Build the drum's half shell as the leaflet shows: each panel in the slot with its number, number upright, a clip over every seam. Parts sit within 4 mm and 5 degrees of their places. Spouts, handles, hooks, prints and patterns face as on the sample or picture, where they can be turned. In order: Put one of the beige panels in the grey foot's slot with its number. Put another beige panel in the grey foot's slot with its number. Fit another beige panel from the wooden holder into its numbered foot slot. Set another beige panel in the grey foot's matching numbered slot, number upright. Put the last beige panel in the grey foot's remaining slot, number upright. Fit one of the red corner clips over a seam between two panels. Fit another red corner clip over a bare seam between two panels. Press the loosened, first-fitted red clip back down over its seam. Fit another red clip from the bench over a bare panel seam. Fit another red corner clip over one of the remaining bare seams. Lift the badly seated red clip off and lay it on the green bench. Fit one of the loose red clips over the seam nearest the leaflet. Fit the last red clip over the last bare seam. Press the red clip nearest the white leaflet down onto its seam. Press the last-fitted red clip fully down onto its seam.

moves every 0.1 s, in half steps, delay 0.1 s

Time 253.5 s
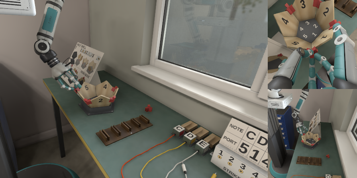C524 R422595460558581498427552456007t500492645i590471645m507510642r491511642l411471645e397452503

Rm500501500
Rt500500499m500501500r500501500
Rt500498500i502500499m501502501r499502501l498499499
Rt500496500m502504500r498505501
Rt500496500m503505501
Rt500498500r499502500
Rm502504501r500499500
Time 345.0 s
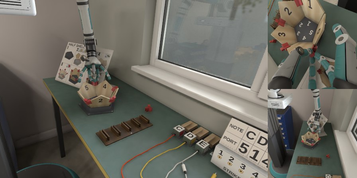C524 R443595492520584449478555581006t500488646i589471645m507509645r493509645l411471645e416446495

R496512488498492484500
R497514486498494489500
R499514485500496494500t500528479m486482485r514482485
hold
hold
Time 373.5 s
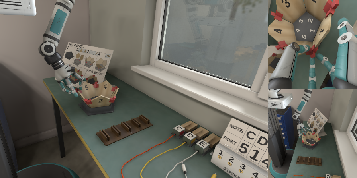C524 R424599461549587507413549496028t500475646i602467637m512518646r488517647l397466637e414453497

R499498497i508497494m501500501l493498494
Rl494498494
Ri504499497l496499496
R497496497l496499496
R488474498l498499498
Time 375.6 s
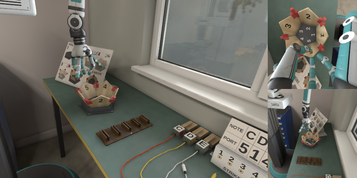C524 R438573461514599496407515533027t500478646i613463629m513518647r487517647l391465632e431409464

hold
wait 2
Rt500497500i503499496m501502500r499502500l497499497
Rl509503507
Ri501499498m501502500r499502500l508502507
Ri497501502r499501500l515505510
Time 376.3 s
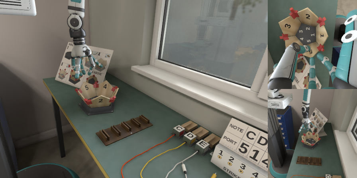C524 R438573461514599496407515533030t500476646i614463627m513519647r487519647l393465634e431409464

Rl515505509
Rl516505509
Rl515505507
Rl508503503
Rl503501501
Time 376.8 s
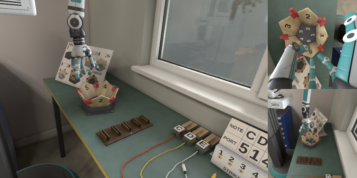C524 R438573461514599496407515533032t500476646i610464630m514520647r486520647l415473649e431409464

Rl504501501
Rl505502501
hold
Rl494498496
Rl505501501
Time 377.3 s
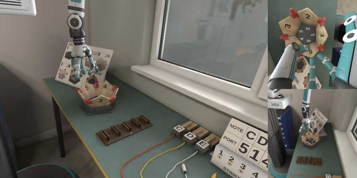C524 R438573461514599496407515533032t500476646i610464630m514520647r486520647l424476651e431409464

Rl508502501
Rl511503502
Rl508503501
Rl507502500
Rl506502500
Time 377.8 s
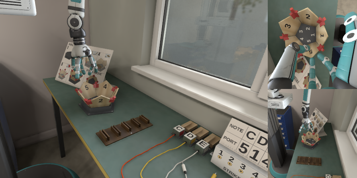C524 R438573461514599496407515533032t500476646i610464630m514520647r486520647l433478652e431409464

Rl506502500
Rl506502499
Rl505502499
Rl505502499
Rl505502499
Rl505502498
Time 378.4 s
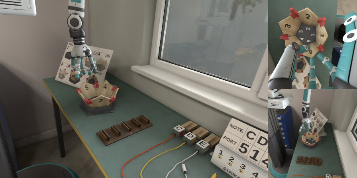C524 R438573461514599496407515533032t500476646i610464630m514520647r486520647l443482650e431409464

Rl505501498
Rl505501498
Rl505502498
hold
hold
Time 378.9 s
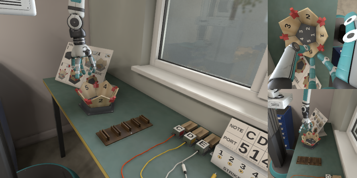C524 R438573461514599496407515533032t500476646i610464630m514520647r486520647l452484647e431409464

hold
hold
Rl501500500
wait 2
R500498504505512504500
R504498512508524507500
R506500519509532510500
R506500524508538512500
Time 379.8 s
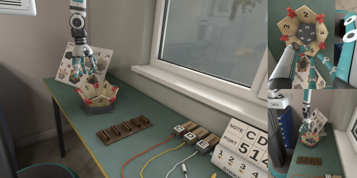C524 R438573463510599498411510545032t500476646i610464630m514520647r486520647l453485647e431408464

R505502527506540513500
R506502530503540514500
R507504533499540515500
R507508533495540513500
R507512533491538512500
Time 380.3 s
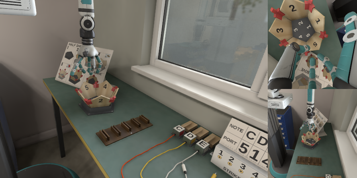C524 R440574472497600499434499575032t500476646i610464630m514520647r486520647l453485647e432410464

R506514530489534506500
R505514526486528503500
R503516525484522498500
R503518525482520495500
R503520525482518491500
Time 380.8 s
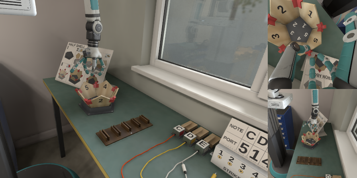C524 R441579480493599487456508589032t500475646i610464630m514520647r486520647l453485647e431416471

R503522525480516486500
R502524524479516481500
R502524524481514476500
R501526526483512472500
R501528526486512469500
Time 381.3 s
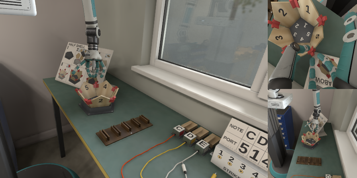C524 R443585487506595469473531591032t500475646i610464630m514520647r486520647l453485647e424426483

R502530524490512464500
R500528522492510465500
R500524517495506468500
R500516511498504476500
R500506504
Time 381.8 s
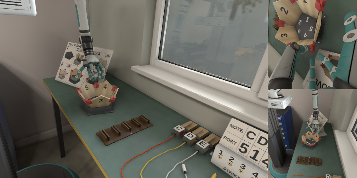C524 R443593493531586460492545589032t500475646i610464630m514520647r486520647l453485647e414439495

R501500498
hold
hold
hold
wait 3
R501506492
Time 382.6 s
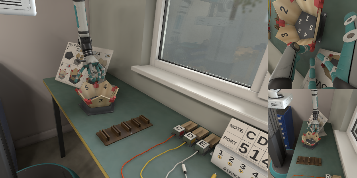C524 R444593494533585460494545589032t500475646i610464630m514520647r486520647l453485647e412441496

R503516486500498500500
R505520482
R504518484499498502500
R502510490
hold
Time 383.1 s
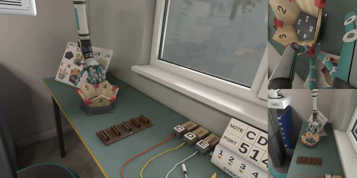C524 R445597491533585460492545589032t500475646i610464630m514520647r486520647l454485647e414444496

Rl499500500
hold
Rt500509501m496494500r504494500l499501501
Rt500515497m493490496r508489495
Rt500520492m491487492r509488492
Rt500522488m491488492r509488492
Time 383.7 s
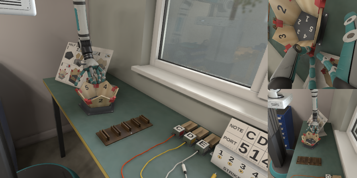C524 R445598491533585460492545589019t500483646i610464630m511515646r489515646l453485646e414445496

Rt500521488m492488491r508488491
Rt500521487m492488490l499500502
Rt500522486l498499502
Rl498498502
Rm493488491l498497501
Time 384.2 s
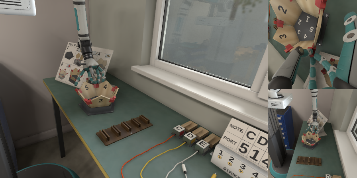C524 R445597491534585459492546589009t500490645i610464630m506510642r492513644l454486647e414445496

Rl497495501
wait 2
R501504496504504506500
R502504494505506510500
R503502497506510519500
R503498499509514527500l500498501
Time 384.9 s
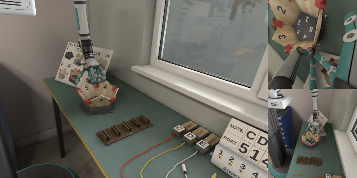C524 R445597491530586459492545589009t500489646i610464630m507510643r493513644l453486646e415444495

R503496499512516530500
R503496499510516530500l501497503
R503498499507510520500m491488490r505487492l499497503
Rm490487489r504487492l495497503
Rl489497502
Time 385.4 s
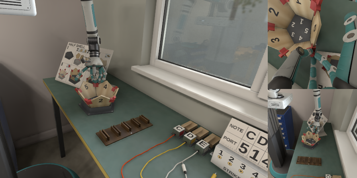C524 R445596491510592462492538592010t500489646i610464630m508511643r495514643l461486645e422440490

hold
Rt500507494m501502498r497504499l489499502
R499500497503504503500t500490499m504506500r496506500l484498502
Rt500490499m505506500r495506500l483499502
Rt500489498m505505499r495505499l483500502
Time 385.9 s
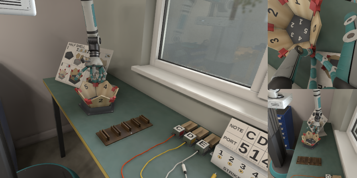C524 R444596492509592463493538592018t500486644i610464630m511515643r492518643l458486645e422440490

Rt500491501m505506499r495505499l482500501
Rt500496502m504506499r497504500
Rt500499502l485498501
Rm501502500r500501500l488497502
Rl491496502
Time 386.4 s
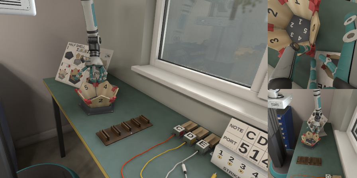C524 R444595492509593463494538592036t500476645i610464630m517522642r487524642l453487645e422440490

R502504494l494495502
Rt500501500l497495502
Rl499495503
Rl499496503
hold
R498502493l495498502
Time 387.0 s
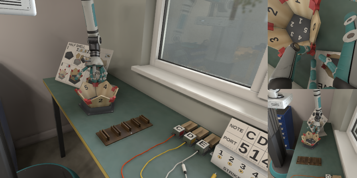C524 R445595492509593463493537593035t500477645i610464630m517522642r487524642l458484646e423440490

R496490500l490499502
R493480508l485500502
R495482507t500500501r500499501
Rt500499501m499498502r499498502l500501499
Rm497496502r500496502l506501499
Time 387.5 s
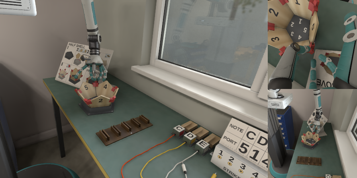C524 R444593494508593463493537593035t500477646i610464630m517522642r487524642l447484648e422438490

Rt500499500r499496502
R501498498500498500500t500501500i502499499m503505503r496502502l477491501
R499498497494492500500m502504503r498501502l436478482
R496498499488484498500m500500502r501498501
R496500499485476499500l459487480
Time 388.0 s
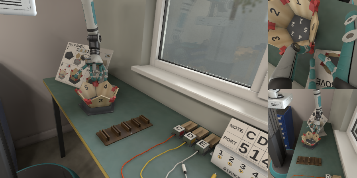C524 R444592494509592462491539592036t500477646i612463629m517523646r484522646l428476649e421438490

R498498499484474498500m497496500r502496500
R496498499484478496500m499500500r500499500
R496498499489482496500t500505498i499501502m497497498r502497498l500501500
R498498499494490498500t500500501i501500500m499499500r501499500l499500499
Rt500501500i500500501m499498500r501499500l499500500
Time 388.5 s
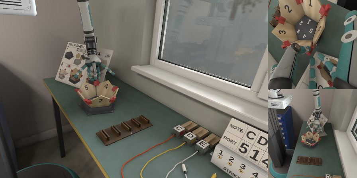C524 R443592494520586452474552582029t500479646i613463629m514520646r487518646l388464630e415442495

Rt500505498i497501502m497495498r504495498l503501503
R500498496500500500500t500499500i499500500m500499500r500500501l500499500
Rt500499501i501499499m500500501l500500499
R507496498507504505500t500497501m501502501r499502501
R515494499513508511500t500504498i499500501m498497498r502497498l500500499
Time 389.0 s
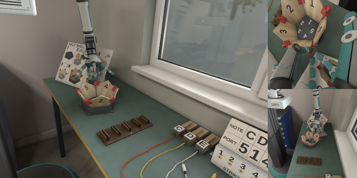C524 R443592494521585452473552581025t500480646i612464630m513517646r488516646l389464631e415442495

R517496496515508512500t500500501i500501500m500499500r501499500l498499499
R513502494512506509500t500501500m499499500r501498500
R506510490507504505500t500507496i497501503m496494497r504494496l502501502
R503516486t500500501i501499499m500501501r500500501l500500501
R502512490t500500501i501499499m500501500r500500501
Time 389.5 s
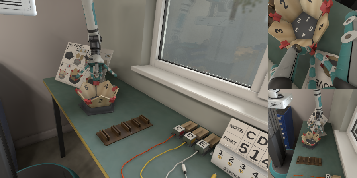C524 R446593493511591460474542587019t500483645i612464630m511515645r490514645l387463629e421440490

Rt500504499i497501502m498497499r502497499l503501503
Rt500498501i501500499m501500501r499502501l499500499
hold
Rt500495502
hold
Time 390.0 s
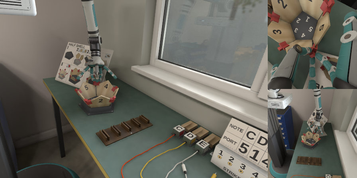C524 R447595492511591460475542587019t500482646i612464630m511514646r490514646l388464630e422441490

Rt500504500m498498500r502497500
R499498497t500505500m497497500r503496500
Rt500506500m497497500r503496500
Rt500506500m497496500r503495500
Rt500500499m497496500r503495499
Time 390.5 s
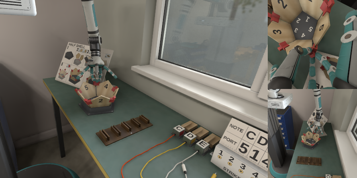C524 R447595492511591460475542587014t500485647i613463629m509512646r491512647l387464629e422441490

Rt500501499m500499500r501498499
Rt500513492i498501502m495492494r506491493l502500502
Rt500525485i495502505m489486488r511485488l504501504
Rt500530478i494502505m486481483r515479482l506502505
Rt500526481i494502505m488483485r513481484l506502505
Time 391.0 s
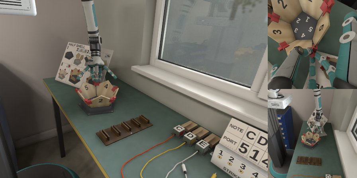C524 R447595492511591460475542587008t500488646i610465632m507510646r493510646l390464631e422441490

Rt500520487i494502505m491487490r510485488l506502505
Rt500519488i494502505l506502505
Rt500521486i494502504m491486489r510483487l506502504
Rt500524484i494502504m489484488r512481486l506502504
Rt500521486i495501503m490486489r510483488l506502504
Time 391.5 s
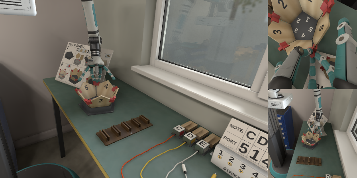C524 R447595492511591460475542587008t500488646i600468639m507510645r493510646l399467639e422441490

R498498499501500498500t500525482i494502503m488483486r512481484l507502504
R496500499500498496500t500527480m487481484r514479482l507502504
R492502499500498496500i496501502
R490502498500496496500i495501502l505502502
R493502497500498496500
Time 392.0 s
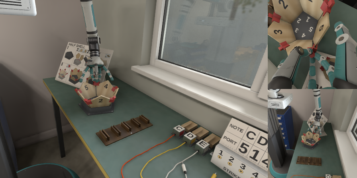C524 R446595492514590459475543587007t500488646i593470643m506510645r493510646l408470644e421441491

hold
hold
hold
R495502496500500500500
R495504496
R496506494500498500500
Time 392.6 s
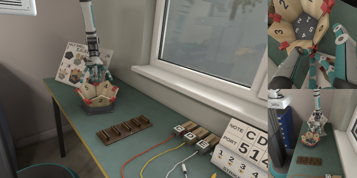C524 R446595492516589458475545586007t500488646i590471645m506510645r493510646l411471645e420442492

R497508492m489481485r514479482
R495508492500500500500
hold
hold
R496504494
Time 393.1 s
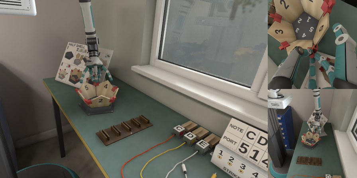C524 R446595492517589458475545585007t500488646i590471645m506510645r493510646l411471645e419442492

R495502496
R494500498
R492498499
hold
hold
hold
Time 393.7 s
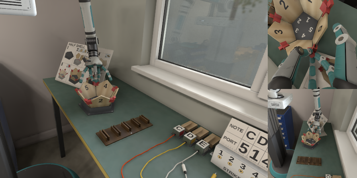C524 R445595492517589458475545585007t500488646i590471645m506510645r493510646l411471645e419442493

hold
R500502496
R500504494500500500500
R501506492
R502508490498500499500
R501508492t499527480m489481485r513478482
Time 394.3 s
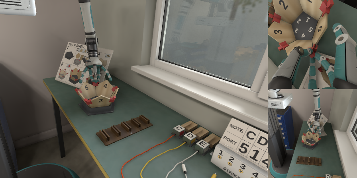C524 R445596492517589457475546585007t500488646i590471645m507509645r494510646l411471645e419443493

R500504494t499522485i498501501m492484489r510481486l501500501
Rt499522485i499501501m492485489
Rt499524483m490483487r511480484
Rt499527480m489481485r513478482
Rt499527480
R501502496t499527480l499500500
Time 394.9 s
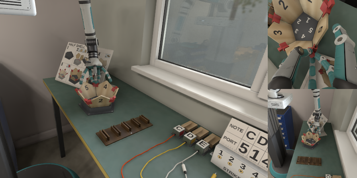C524 R445597491517589457475546585007t500488646i589471645m507509645r493509646l412471646e419444493

R501504498498498499500t499527480
R499506502498496499500
R499506504499494497500
R497508503500494496500
R495508502500494494500
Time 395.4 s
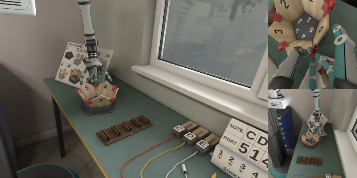C524 R445597492520587455473548583007t500488646i589471645m507509645r493509646l411471646e418445494

R495508502500494494500
hold
R496506500t499528480m490483487l500500499
Rt500529479m487483485r515481483
hold
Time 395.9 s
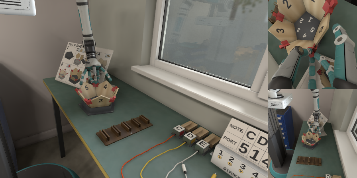C524 R445598492524586455472551582006t500487646i589471645m506508644r493508645l411471645e416446495

hold
R498510499
R499514497
R500518496503498499500
R500522494
